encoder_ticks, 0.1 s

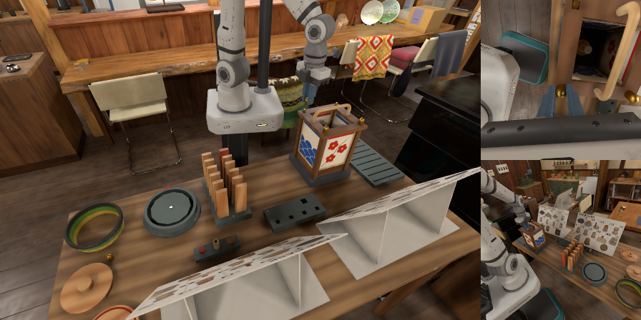R joints -47 -1 130 0 50 -69, 294 253 288, 0 1 -100, 90 45 1, 17. Torso joints 544. Base. Camera 1044 -35 693, -74 4 -67, 7 100 -2
1512,2037,3527,2050,2622,1259,17,544,0,0,2048

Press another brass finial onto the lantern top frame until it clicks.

1523,2041,3531,2050,2615,1247,0,544,0,0,2048
